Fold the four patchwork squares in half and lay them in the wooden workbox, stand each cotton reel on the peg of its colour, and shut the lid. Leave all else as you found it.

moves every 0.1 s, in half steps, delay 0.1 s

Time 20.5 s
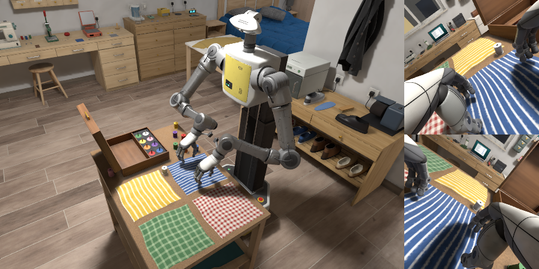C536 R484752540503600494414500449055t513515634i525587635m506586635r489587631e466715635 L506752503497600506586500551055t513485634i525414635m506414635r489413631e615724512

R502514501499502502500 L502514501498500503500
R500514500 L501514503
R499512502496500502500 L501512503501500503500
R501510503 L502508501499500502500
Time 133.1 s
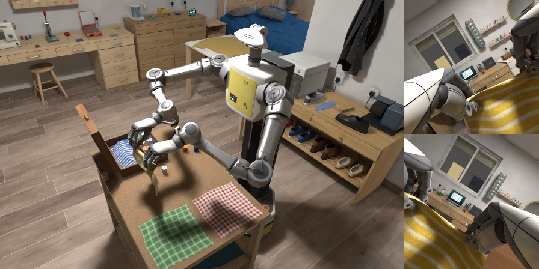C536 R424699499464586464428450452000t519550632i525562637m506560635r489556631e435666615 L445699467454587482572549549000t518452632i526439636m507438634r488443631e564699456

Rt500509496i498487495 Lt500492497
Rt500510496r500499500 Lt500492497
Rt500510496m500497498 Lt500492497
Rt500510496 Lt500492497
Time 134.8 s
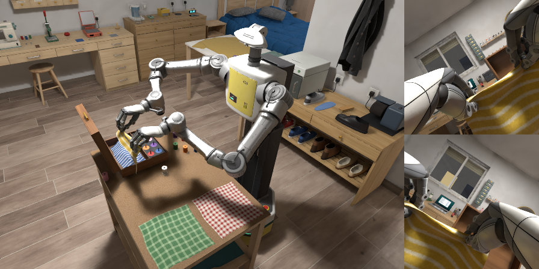C536 R401694528454578458435438456000t519550633i527561636m506560635r489554631e435663647 L423699498443578474565562543000t518453632i526440636m507439634r488444631e540704475

R452498571496500507500t500510496e517494567 L453498570498500506500t501489496e446494555
R452498571497500505500t500510496e518494563 L453498570498500506500t501485494i497512495m500504498e446492558
R450498570497500505500t500510496e518494558 L451498568497500505500t501488496i497511496m500503499e450488560
R450500567497500505500t500510496e520498552 L448500566496500507500t501485494i497513495m500504498e451486561
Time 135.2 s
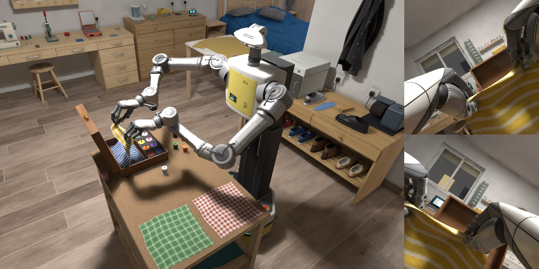C536 R392694542452575456437435458000t519549632i527561636m506560635r489554631e439661662 L413698511440576473563565542000t518453632i526440636m506439635r488444631e529703487

R445504564497500505500t500510496e520504545 L444502561497500508500t501482492i497515494m500505498e453484562
R440508556496500507500t500510496e518514534 L441510554497502508500t502479490i497517493m500507497r500501500e453482562
R439518541496500507500t500510496 L439520541496502507500t502476488i496519492
R439530526496500507500t501513495i496486495m500496498 L440530524496500507500t503473486i496521491m499508496
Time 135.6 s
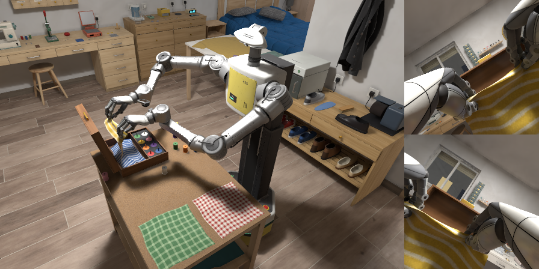C536 R378696556448572453440431460000t518549633i527561636m506560635r489554631e443661673 L399700525437572470560569540000t518452633i526439636m507440634r488445631e519700500

R454542507497500505500t501512495i496487495 L453542505t503473486
R470546494t501515494i496485494m500495498 L470546491499500504500t503473486
R483538489t502518492i496483493m500494497e498542474 L484540484t503473486m500508496e497498512
R491526489499502502500t500510496i498488495m500497498e497530479 L493528486t503473486e494490501
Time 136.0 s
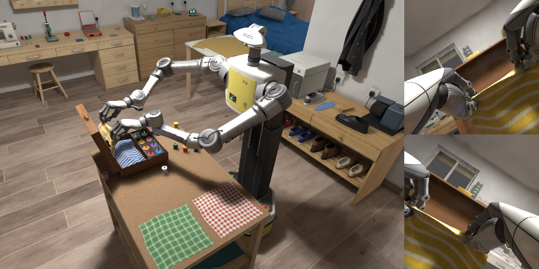C536 R368705558447570452442429461000t519550633i525561637m506560635r489554631e444671671 L389709527435569468558572538000t518451632i529441636m506440634r488445631e515698509

Rt500510496e499518487 L498512492t503473486e493488500
Rt500510496 Lt503474486r500501500
Rt500510496 Lt502477489i492517493m499508497
R502498501t500510496 L504498498t501485494i493512495m500505498
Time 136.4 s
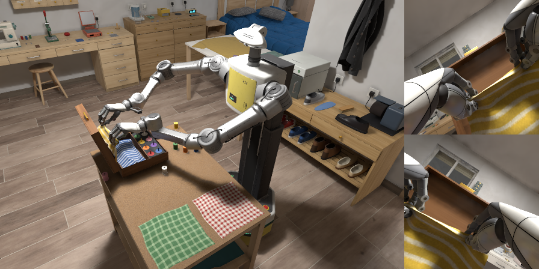C536 R367707557446569452442428462000t519550633i526561636m506560635r489554631e444674669 L388712526435569469558572538000t518451632i530441636m506440634r488445631e514697509

Rt500510496 Lt500491496i494510496m500503499
Rt500510496 Lt500491497
Rt500510496 Lt500490497m500504499
Rt500510496 Lt501490496
Rt500510496 Lt501489496
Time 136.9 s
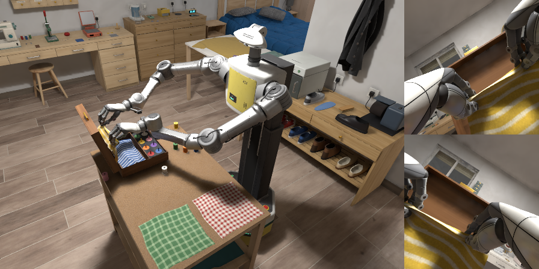C536 R367708557446569452442428462000t519550633i526562636m506560635r489554631e444674669 L388712526435569469558572539000t518452633i525439636m507440635r488446631e514697509

Rt500510496 Lt501489495i498513495
R504498501500498500500t500510496 L506496502t501489496
R504498501500496500500t500510496 L511496505500498500500t501489496i497512496
R504496501499492502500t500510496 L518496510500494500500t501489496i497512496
R504494501499490502500t500510496 L523494513500490500500t501489496e496498509
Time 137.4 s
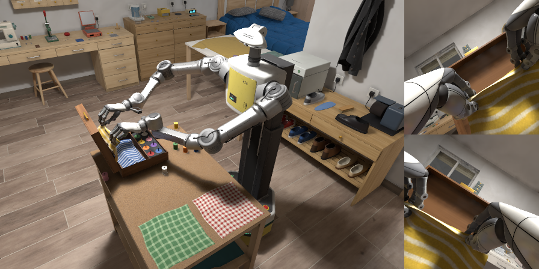C536 R367708557447569451443428461000t519550633i526561636m506560635r489554631e444674670 L389712526435569468557572539000t518452633i526439636m507440635r488446631e514697509

R506496502500488500500t501513495i496485495m500496498 L526494518500488500500t501489495r500501500e493490507
R506496502500486500500t501516493i496483494m500494498 L528496519500488500500t501488495e490486508
R508502503500488500500t502519491i496482493m500493497 L528506519500488500500t501488495e490488510
R508510503500490500500t502523488i496480491 L523516516500490500500t501488495e489490512
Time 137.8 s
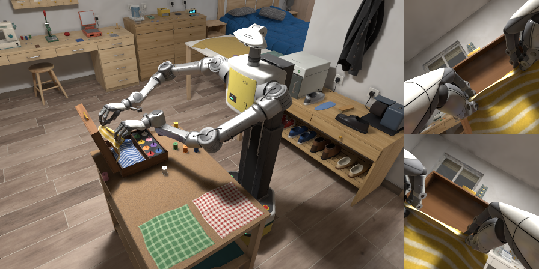C536 R368708557451569446447428456000t518549633i526561637m507560635r489554631e445677671 L394711530438569463554572544000t518453633i526440636m507440635r488447631e513696510

R506514502t503526486i495478490m499492496 L515522510500494500500t501488495e493490510
R503516499t503528485e507528493 L506522502t501488495e496492507
R503512499t503527486m499491496 L502518497t501487495i497513495m500504498e495492504
R503508499t503527486 L502512497t501483493i497515494m500505497e494492501
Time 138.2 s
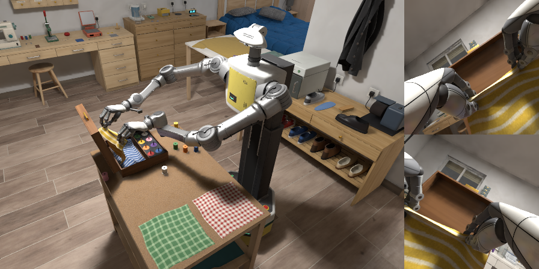C536 R369711557453569445448428454000t519550632i528559636m506559635r489554631e448682671 L396716531439569461552572546000t518453633i526440636m507440635r488447631e512694511

Rt503527486 L504506498t502480491i496517493m499506497
Rt503527486r500499500 Lt502477489i496518492m499507496
Rt503527486 Lt503474487i495520491m499508496
Rt503527486 Lt503471485i495522490m500509496
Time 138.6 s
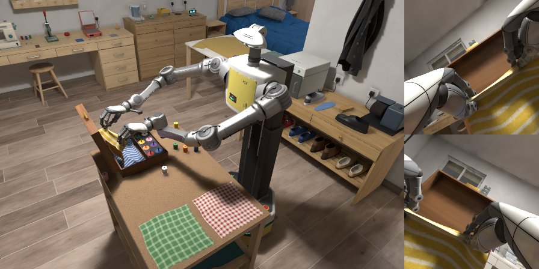C536 R369712557453569445448428454000t519550632i528560636m505559635r489554631e448684671 L396718531439569461552572546000t518452633i526440636m506441635r488447631e512694511

Rt503527486 Lt503471485
R503496499t503527486 Lt503472485
Rt503527486 Lt503472485
Rt503527485 Lt503472485
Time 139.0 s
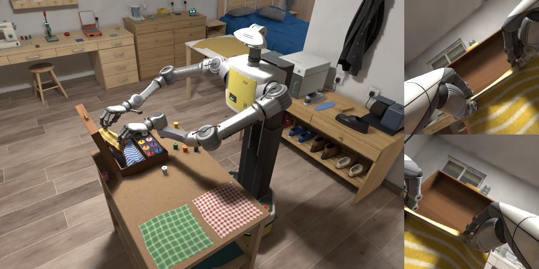C536 R369713557453569445448428454000t519551633i528560636m505559635r489553631e448684671 L396718531439569461552572546000t518452633i523439636m506442634r488447631e512694511

Rt503527485 Lt503472485
Rt503527485 Lt503472485
Rt503527486 Lt503472485
Rt503527486 Lt503472485
